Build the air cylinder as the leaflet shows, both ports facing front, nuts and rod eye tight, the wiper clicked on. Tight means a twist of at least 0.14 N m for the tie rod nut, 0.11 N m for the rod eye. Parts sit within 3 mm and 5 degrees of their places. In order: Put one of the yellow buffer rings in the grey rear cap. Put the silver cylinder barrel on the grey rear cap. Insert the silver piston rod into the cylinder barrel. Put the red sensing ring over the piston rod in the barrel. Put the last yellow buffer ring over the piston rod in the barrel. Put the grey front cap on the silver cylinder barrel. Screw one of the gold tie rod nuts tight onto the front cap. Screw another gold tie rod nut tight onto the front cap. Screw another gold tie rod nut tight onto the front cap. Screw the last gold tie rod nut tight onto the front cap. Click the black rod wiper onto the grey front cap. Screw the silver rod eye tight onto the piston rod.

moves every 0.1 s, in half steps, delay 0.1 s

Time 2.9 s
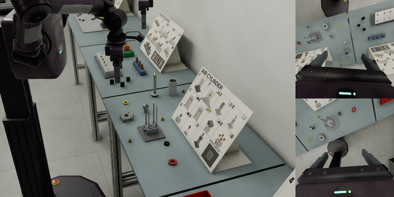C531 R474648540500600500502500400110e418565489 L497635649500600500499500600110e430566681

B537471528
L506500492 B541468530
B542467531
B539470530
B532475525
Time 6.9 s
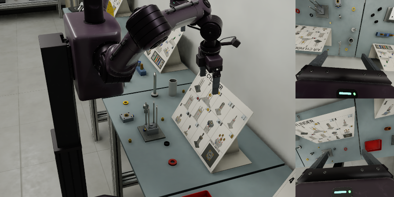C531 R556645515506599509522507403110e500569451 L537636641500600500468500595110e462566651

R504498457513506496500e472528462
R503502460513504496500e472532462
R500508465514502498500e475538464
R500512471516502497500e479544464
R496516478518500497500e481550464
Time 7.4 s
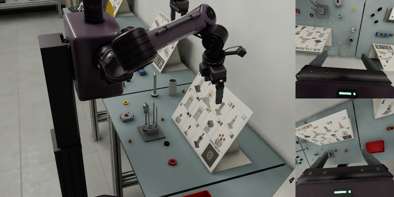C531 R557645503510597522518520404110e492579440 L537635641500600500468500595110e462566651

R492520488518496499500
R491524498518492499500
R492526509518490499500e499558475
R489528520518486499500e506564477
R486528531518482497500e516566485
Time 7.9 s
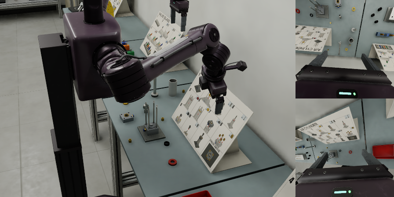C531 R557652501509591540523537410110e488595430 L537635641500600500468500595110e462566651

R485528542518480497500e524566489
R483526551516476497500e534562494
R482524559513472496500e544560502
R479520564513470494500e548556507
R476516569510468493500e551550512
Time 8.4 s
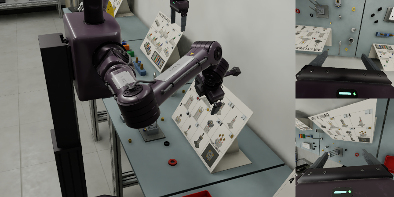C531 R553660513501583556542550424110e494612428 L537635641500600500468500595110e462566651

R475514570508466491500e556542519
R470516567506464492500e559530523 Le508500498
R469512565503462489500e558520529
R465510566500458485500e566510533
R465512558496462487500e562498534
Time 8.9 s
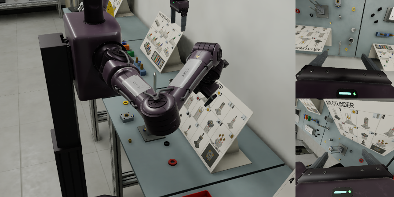C531 R546665533486580559571549450110e508621433 L537635641500600500468500595110e462566651

R468512547494464487500e556490536
R469512538492464486500e552478537
R471514529491464484500e546472535
R476514519489466482500e540468538
R481516512485470484500e539462541
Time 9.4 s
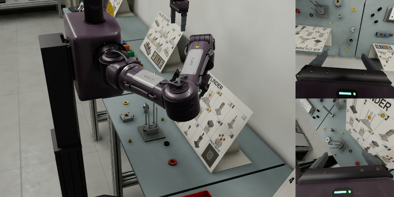C531 R538669544479586546591535476110e522617442 L537635641500600500468500595110e462566651

R485516504485472484500e531460535
R491514496485474484500e523456535
R497514490483476484500e520454534
R500512485481478485500e518454532
R503510480482480487500e511452532
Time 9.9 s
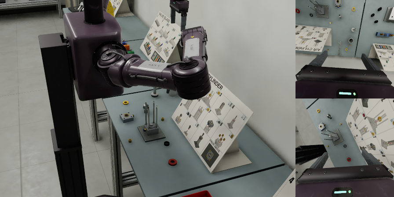C531 R536673544483594529598520495110e530606452 L537635641500600500468500595110e462566651

R506508477483482486500e506456527
R508506477483486486500e503460524
R510504476484488488500e502464522
R512502476486490489500e498464521
R510500478489492491500e495466520
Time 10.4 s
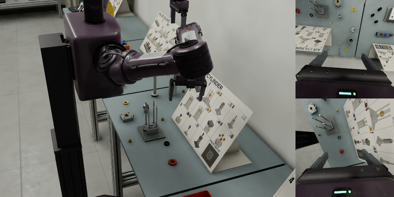C531 R539675538493599510599506510110e531594458 L537635641500600500468500595110e462566651

R509498481489492491500e497472518
R507498481490494493500e498478515
R506498484492496494500e499484511
R505498488494498495500e499486511
R502498493
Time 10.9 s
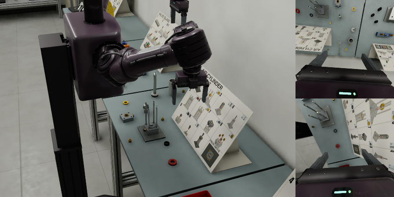C531 R542675533499600501599501515110e529587461 L537635641500600500468500595110e462566651

hold
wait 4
R496498499
hold
hold
R498496499 L496502499500500500460
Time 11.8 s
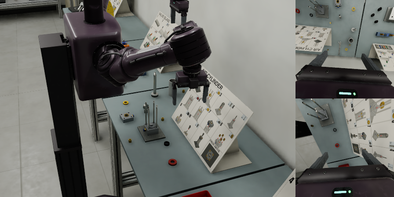C531 R542675532500600500599500515110e529586461 L537635641500600500468500595110e462566651

R494486495500508500500 L485518498500502500460e491500505
R490486493500518500460 L468538497500506500460e477504515
R480530483500522500460 L449560496500510500460e468518534
R472580475498524501460 L436578496500514500460e464532548
R469602472500528500500 L434588494500514500467e465540552
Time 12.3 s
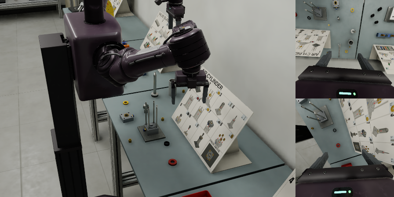C531 R540676530500600500600500504110e528588459 L531644640499600500472500596077e457567656

R471606471499528498460 L436590494500514500500e468542547
R470606469499526498463e520566490 L433590492500514500500e472550546
R470604469500526500500e515590479 L431588493500514500500e475562549
R470604469502526499500e505594474 L433588492500514500500
R471604471501526498500e498590478 L433588492500514500500e479570542
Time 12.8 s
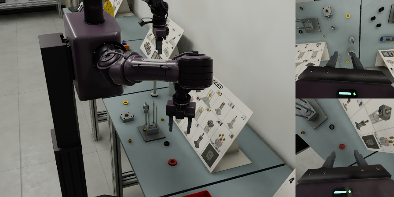C531 R532706522500600499598500478053e533605456 L513669639500600500486500599044e447581669

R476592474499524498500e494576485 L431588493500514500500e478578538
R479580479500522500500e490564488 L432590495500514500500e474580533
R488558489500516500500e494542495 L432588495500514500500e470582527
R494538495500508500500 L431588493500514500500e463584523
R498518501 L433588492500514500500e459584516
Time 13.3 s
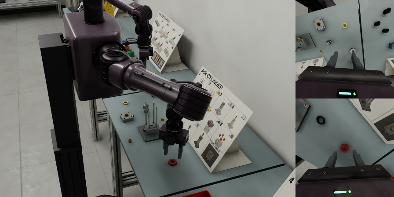C531 R527730516500600499591500458050e531625452 L494694636500600500499500600044e439603679

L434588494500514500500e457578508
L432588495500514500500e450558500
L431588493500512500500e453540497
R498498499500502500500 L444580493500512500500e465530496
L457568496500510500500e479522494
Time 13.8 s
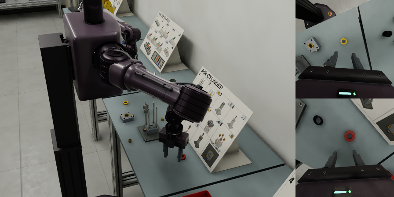C531 R526733516500600499590500457050e532626452 L476720635500600500513500599044e426621680

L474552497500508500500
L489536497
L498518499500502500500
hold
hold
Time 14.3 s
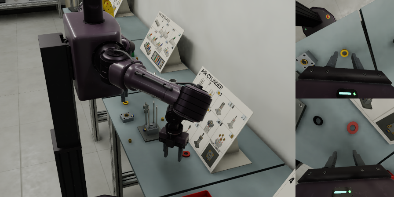C531 R527732516500600499590500456050e532626452 L470733634499600500519500598044e425625680

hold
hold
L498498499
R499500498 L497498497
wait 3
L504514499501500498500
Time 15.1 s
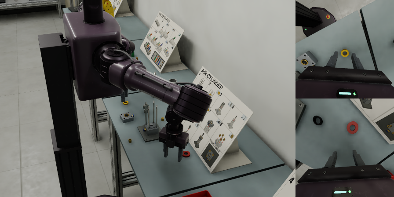C531 R527732516500600499590500456050e532626452 L470732634499600500519500598044e425625680

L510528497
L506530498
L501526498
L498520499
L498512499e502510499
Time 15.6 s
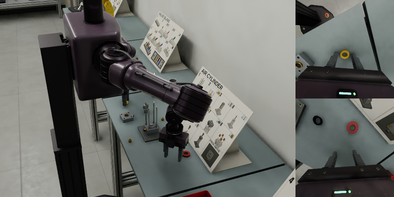C531 R527733516500600499590500456050e532626452 L472739634500600500519500598044e430627681

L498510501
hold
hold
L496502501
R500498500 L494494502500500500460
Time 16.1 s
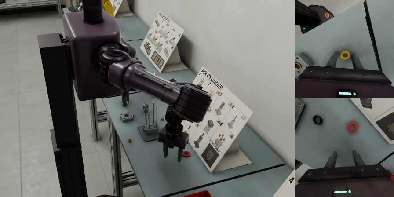C531 R526733516500600499590500456050e532626452 L472739633500600500519500598044e430628681

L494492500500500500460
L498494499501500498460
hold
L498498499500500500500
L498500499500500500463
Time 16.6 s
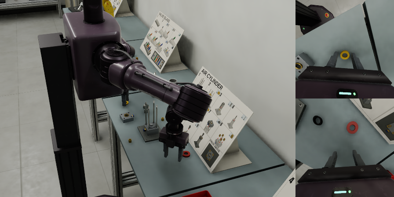C531 R527732516500600499590500456050e532626452 L471739634501600500519499598037e428627680

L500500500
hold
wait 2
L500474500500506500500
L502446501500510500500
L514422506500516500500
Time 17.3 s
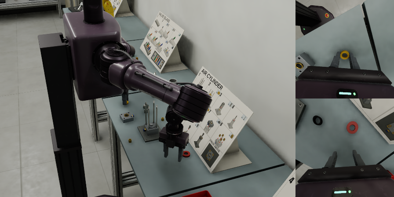C531 R527732516500600499590500456050e532626452 L471736634501600500521500598029e427627680

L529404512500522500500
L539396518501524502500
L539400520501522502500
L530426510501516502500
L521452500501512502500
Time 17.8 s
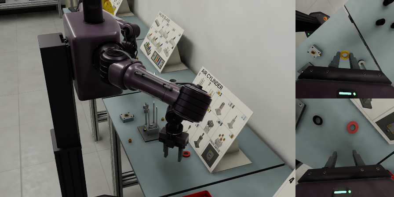C531 R527732516500600499590500456050e532626452 L480711638501600500539500592029e422622680

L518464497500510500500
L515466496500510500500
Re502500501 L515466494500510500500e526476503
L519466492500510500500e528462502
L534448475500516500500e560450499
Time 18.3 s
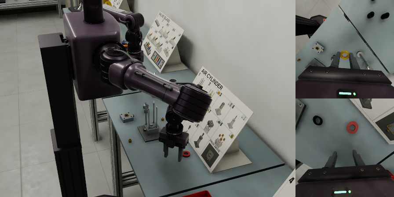C531 R527732516500600499590500456050e532626452 L485700637500600500548500588029e428619681

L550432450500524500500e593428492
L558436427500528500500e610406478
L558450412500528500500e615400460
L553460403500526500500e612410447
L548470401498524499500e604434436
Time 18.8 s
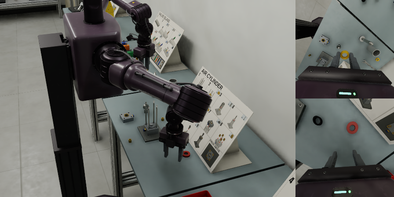C531 R527732516500600499590500456050e532626452 L497686626500600500564500577029e452597676

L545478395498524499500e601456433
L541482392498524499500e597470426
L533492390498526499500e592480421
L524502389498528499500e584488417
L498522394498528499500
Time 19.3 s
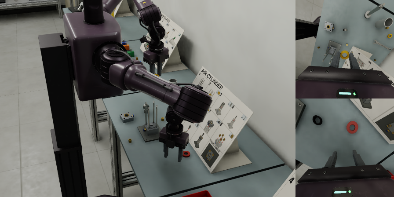C531 R527732516500600499590500456050e531626452 L511680594500600500582500557029e480584656

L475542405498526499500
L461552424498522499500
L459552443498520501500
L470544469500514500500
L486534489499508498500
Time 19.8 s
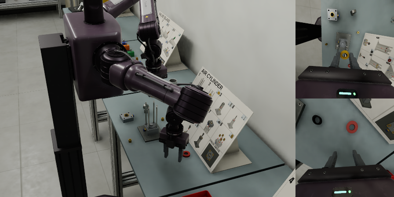C531 R527733515500600499590500456050e531626452 L506691570500600500593500536029e498588636

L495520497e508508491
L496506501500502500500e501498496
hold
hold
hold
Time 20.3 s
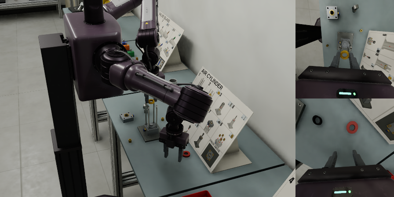C531 R527733515500600499590500456050e531626452 L504696568500600500595500532029e501590633

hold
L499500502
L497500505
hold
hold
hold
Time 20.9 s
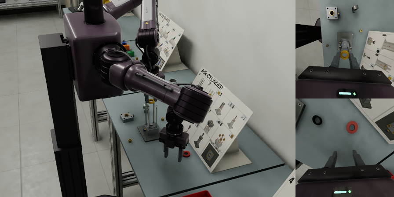C531 R527733515500600499590500456050e531626452 L505696569500600500595500532029e500590634

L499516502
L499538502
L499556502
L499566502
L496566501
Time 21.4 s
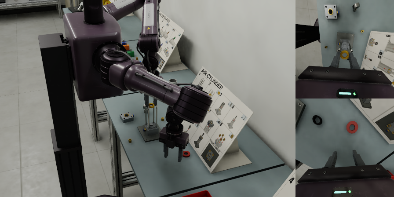C531 R527732515500600499590500456050e531626452 L505703569500600500595500532029e503595632

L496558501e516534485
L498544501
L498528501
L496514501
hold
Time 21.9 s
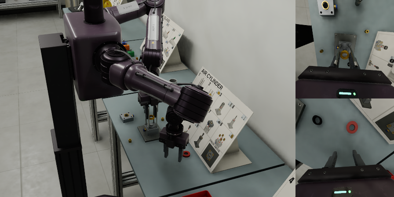C531 R527733515500600499590500456050e532626452 L505718569500600500595500532029e507604629

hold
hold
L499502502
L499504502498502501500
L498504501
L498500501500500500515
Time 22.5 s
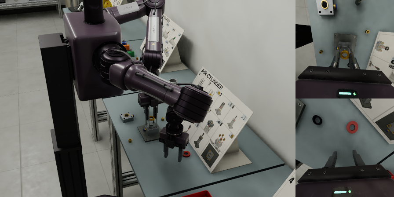C531 R527733515500600499590500456050e532626452 L505719569500600499595500532029e507605629

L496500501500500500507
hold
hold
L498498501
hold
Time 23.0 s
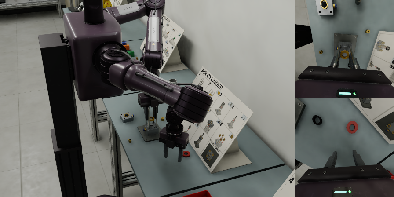C531 R527733515500600499590500456050e532626452 L505719569500600499595500531037e507606629

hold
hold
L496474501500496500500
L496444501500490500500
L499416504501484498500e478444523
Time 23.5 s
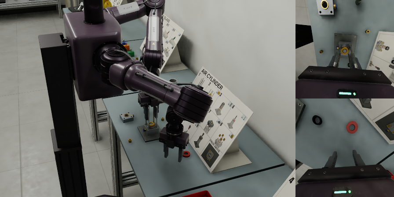C531 R527733515500600499590500456050e532626452 L505717569500600499595501533036e507604630

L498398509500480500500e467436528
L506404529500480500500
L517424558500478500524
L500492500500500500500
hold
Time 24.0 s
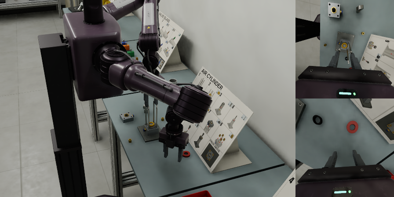C531 R527732515500600499590500456050e531626452 L505701570500600499591500543036e502594635

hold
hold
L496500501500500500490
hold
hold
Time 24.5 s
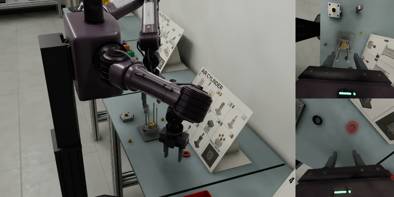C531 R527732515500600499590500456050e531626452 L505700570501600498590500543060e502594635

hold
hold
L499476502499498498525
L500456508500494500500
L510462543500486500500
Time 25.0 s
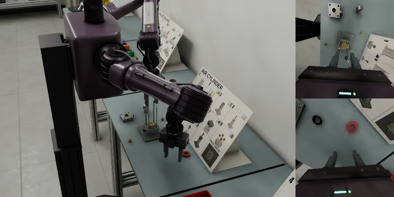C531 R527733515500600499590500456050e531626452 L505698570501600498590500543036e501593636

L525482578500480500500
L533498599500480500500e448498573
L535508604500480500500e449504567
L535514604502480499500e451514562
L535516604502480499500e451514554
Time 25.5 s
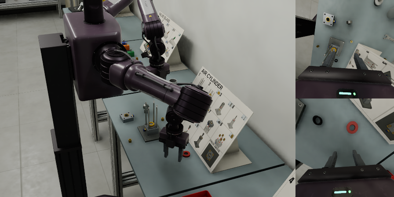C531 R527732516500600499590500456050e532626452 L512694590501600498582500558061e488591653

L532516603501480502500
L532516603500478500500
L533520605502478499500
L533520605502480499500e466534535
L534520603502480499500
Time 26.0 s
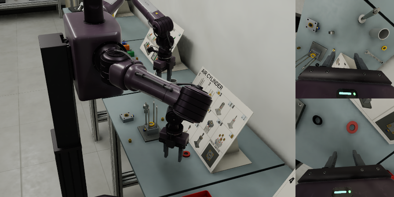C531 R527732515500600499590500456050e531626452 L522700619500600499568501573061e475596666

L534522603502480499500
L536522602502480499500e488534516
L534524596500480500500e497536511
L529526585500482500500
L524528568502484499500
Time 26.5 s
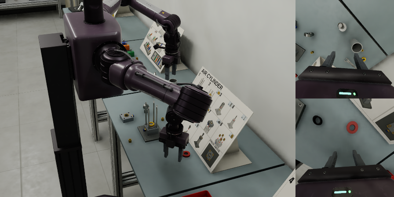C531 R527732516500600499590500456050e531626452 L532706648500600499553501585061e469605673

L513530538502488499500
L505528511502492499500
L500516500
hold
hold
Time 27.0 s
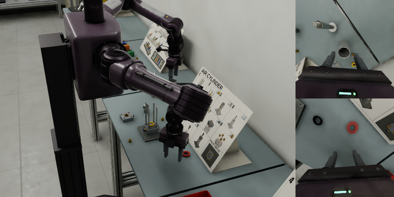C531 R527732516500600499590500456050e531626452 L536714658500600500544500590061e471609672

hold
hold
hold
L499498496
hold
L497498497
